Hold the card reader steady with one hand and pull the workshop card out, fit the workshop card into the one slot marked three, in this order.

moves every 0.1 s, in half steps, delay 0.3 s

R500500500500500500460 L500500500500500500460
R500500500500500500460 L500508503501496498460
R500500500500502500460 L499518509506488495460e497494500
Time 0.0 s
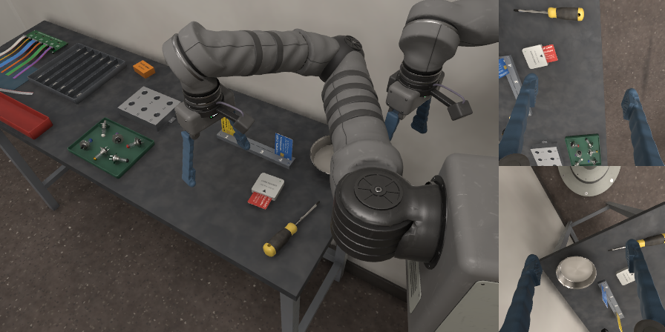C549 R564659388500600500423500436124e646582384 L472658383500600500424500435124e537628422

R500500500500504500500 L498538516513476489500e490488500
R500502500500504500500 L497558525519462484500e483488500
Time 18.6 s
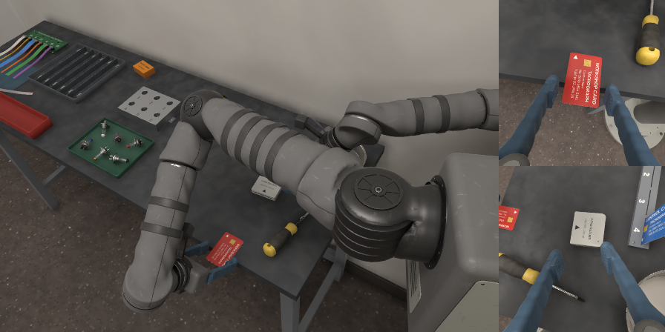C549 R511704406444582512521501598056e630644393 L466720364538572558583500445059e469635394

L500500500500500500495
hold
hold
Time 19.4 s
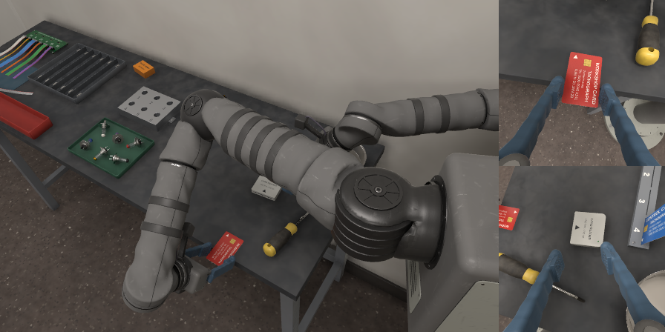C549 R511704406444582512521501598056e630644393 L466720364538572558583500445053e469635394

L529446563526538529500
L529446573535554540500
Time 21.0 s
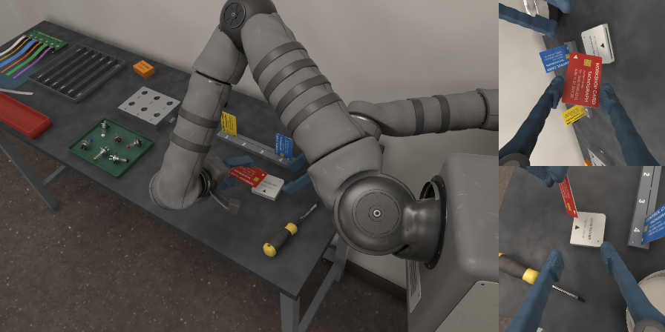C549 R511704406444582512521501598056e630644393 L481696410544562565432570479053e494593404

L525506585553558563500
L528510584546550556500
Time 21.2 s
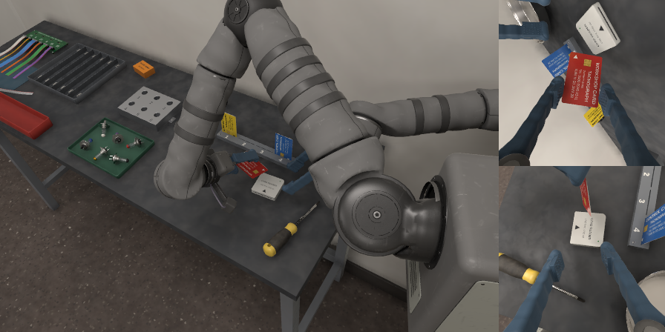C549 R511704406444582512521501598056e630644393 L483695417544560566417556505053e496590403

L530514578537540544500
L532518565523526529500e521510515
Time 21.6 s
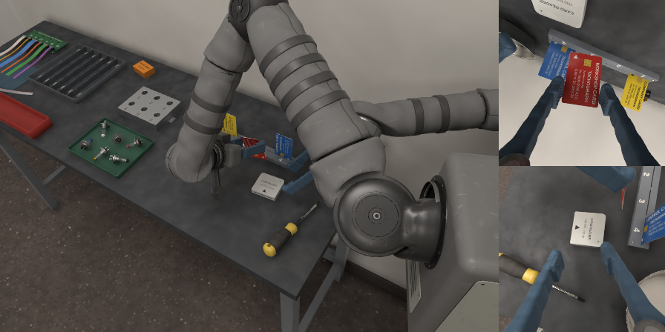C549 R511704406444582512521500598056e630644393 L488696433546557568413514547053e498588404

L515512523
L508506513
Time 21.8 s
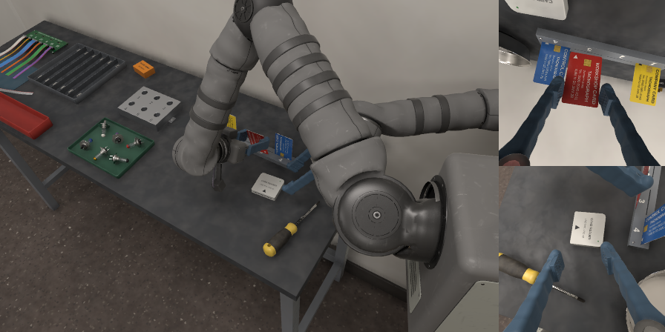C549 R511704406444582512521500598056e630644393 L490698439547556568416503555053e500589405

hold
hold
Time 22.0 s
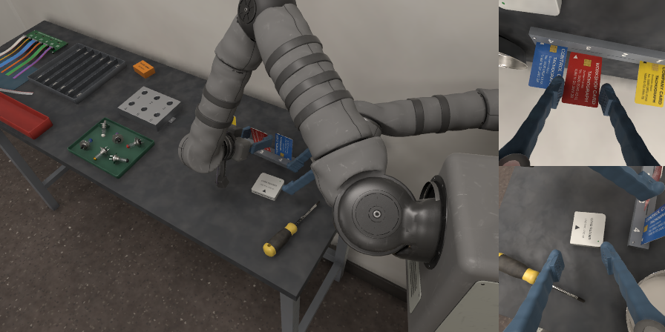C549 R511704406444582512521500598056e630644393 L492700442547555569417501555053e501591406

hold
hold
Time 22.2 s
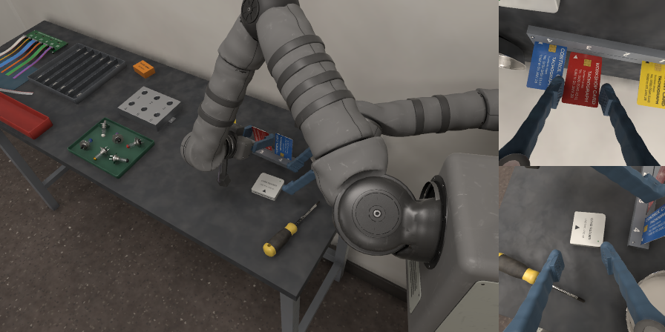C549 R511704406444582512521500598056e630644393 L493700443547556569417501555053e503591407

hold
L500502500
L500504500
L500508500
L500508500499500502500
L500510503
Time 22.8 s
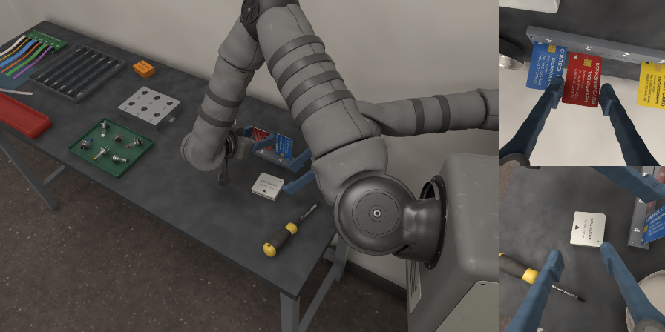C549 R511704406444582512521501598056e630644393 L493700443547556569417501555053e503591407

L502508504494500505500
L504508505490500507500
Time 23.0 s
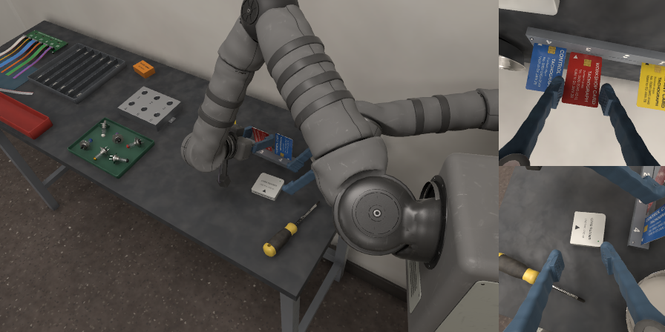C549 R511704406444582512521501598056e630644393 L493701443547556569417501555053e502592408

L504510505490500507500
L504510505491500506500
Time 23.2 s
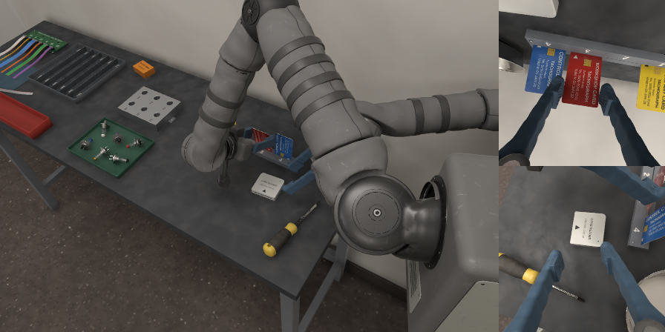C549 R511704406444582512521501598056e630644393 L493702443546556568417501555053e503592408

L500510503
L502508501
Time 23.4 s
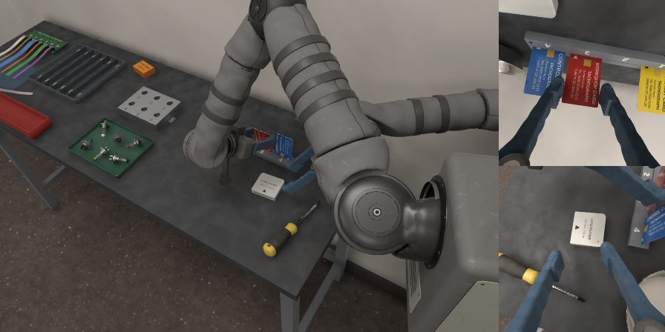C549 R511704406444582512521501598056e630644393 L493703444545560566417501555053e506593409

hold
L500500500
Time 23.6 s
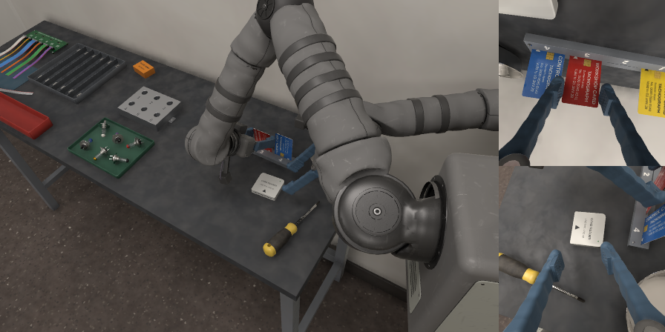C549 R510704406444582512521501598056e630644393 L493704444544562565417501555053e509593411

hold
hold
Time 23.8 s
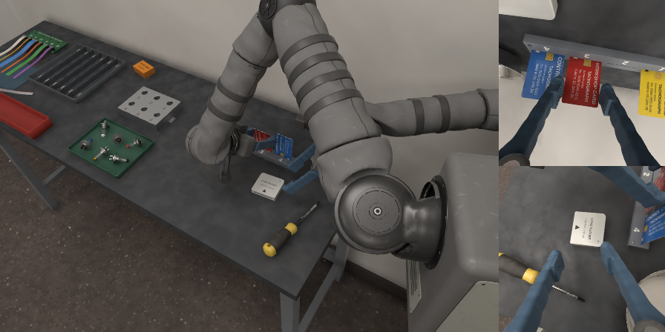C549 R511703406444582512521501598056e630644393 L493704444544562565417501555053e510593411

hold
hold
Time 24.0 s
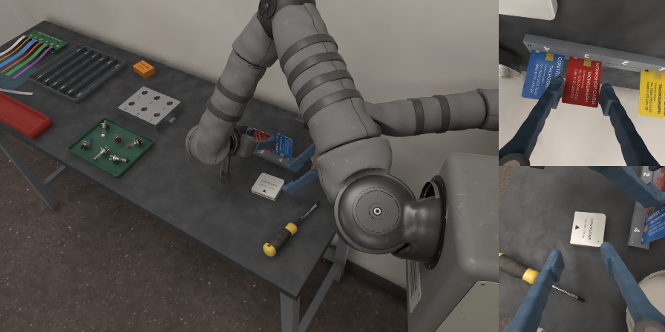C549 R511704406444582512521501598056e630644393 L493704444544562565417501555053e510593411

hold
L500500500500500500515
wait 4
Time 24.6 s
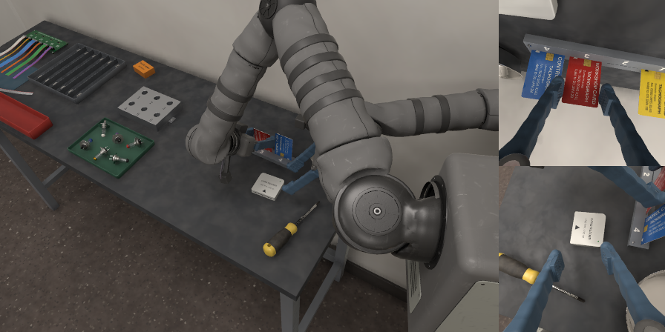C549 R511704406444582512521501598056e630644393 L494704444544563565417501555053e510593411

hold
L500500497
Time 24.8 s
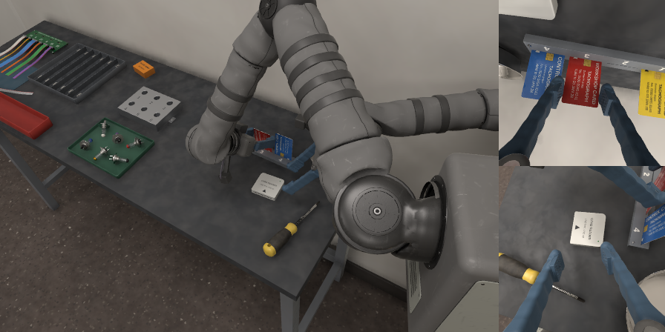C549 R511704406444582512521501598056e630644393 L494704444544563565417501555058e510593411

L496498492
L490492483
L478480469
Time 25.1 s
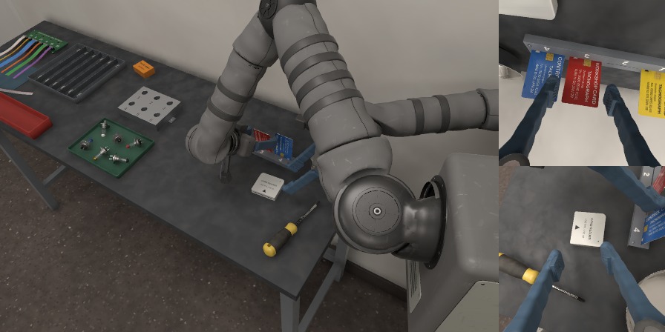C549 R511704406444582512521501598056e630644393 L494704444544563565417501555068e510593411

L469464455
L459446441
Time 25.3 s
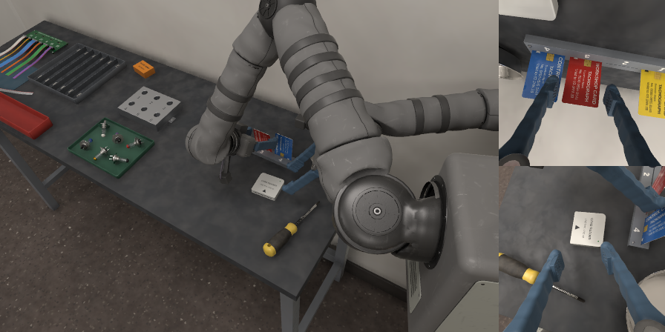C549 R511704406444582512521501598056e630644393 L493704444544563564417501555068e510593411

L457436437
L461440442
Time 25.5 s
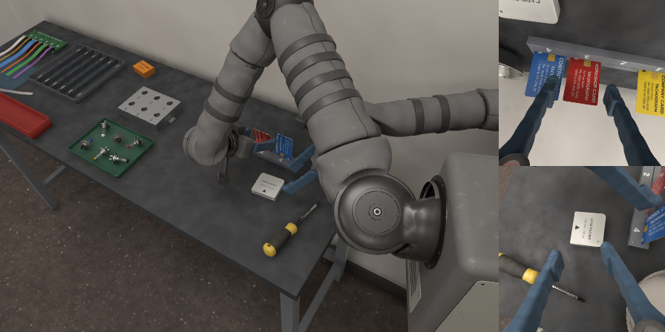C549 R511704406444582512521501598056e630644393 L492702441544563565417501555068e508592410

L470454456
L483476475
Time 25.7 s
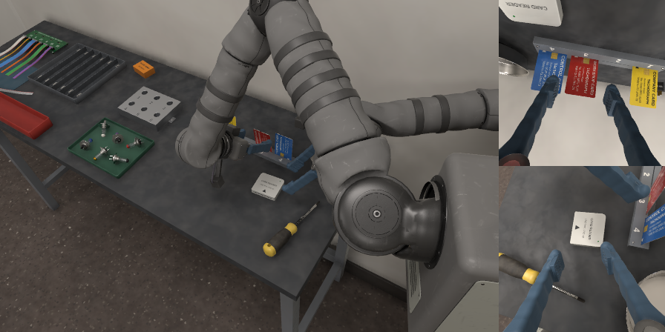C549 R511704406444582512521501598056e630644393 L488698436543563565417501555068e505588407

hold
hold
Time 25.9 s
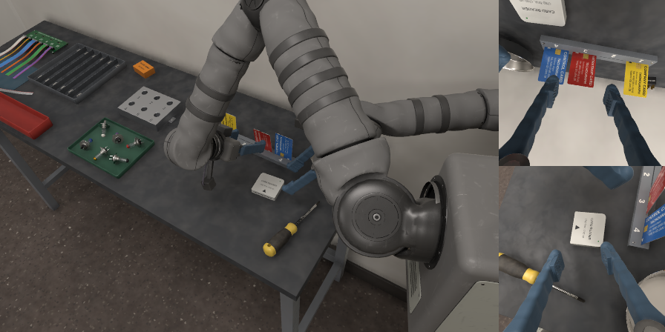C549 R511704406443582512521501598056e630644393 L485692431543563565417501555068e503583403

hold
hold
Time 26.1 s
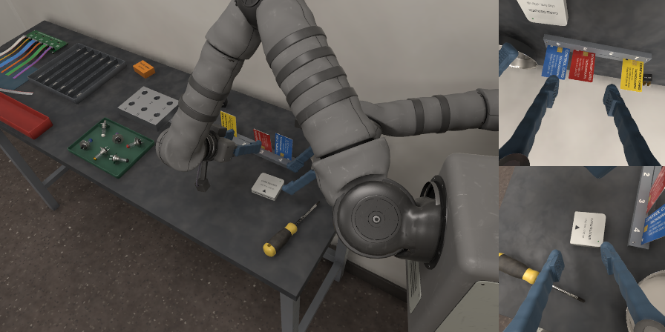C549 R511704406444582512521501598056e630644393 L483689428543563565417501555068e502581401

hold
hold
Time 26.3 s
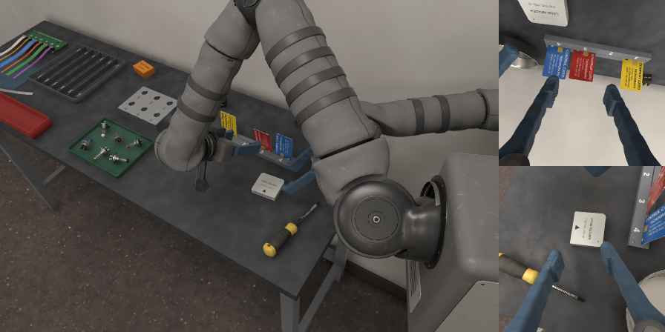C549 R511704406444582512521501598056e630644393 L482689427544563564417501555068e501581401

hold
hold
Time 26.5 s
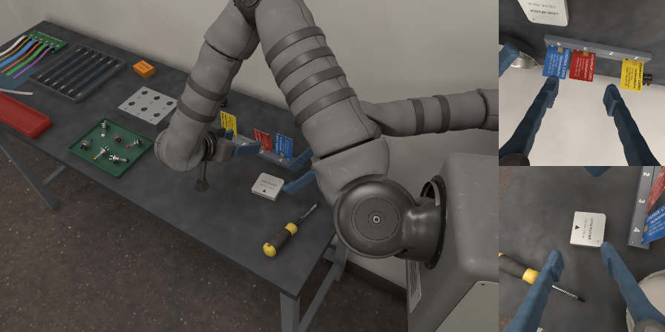C549 R511704406444582512521501598056e630644393 L482689427544563564417501555068e501581401

hold
hold
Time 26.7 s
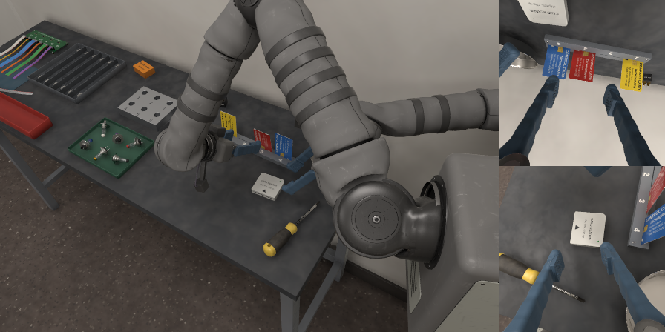C549 R511704406444582512521501598056e630644393 L482689427544563564417501555068e501581401

hold
hold
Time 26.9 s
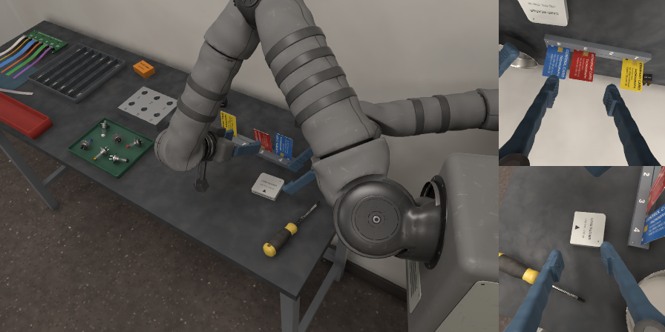C549 R511704406444582512521501598056e630644393 L482689427544563564417501555068e501581401

done
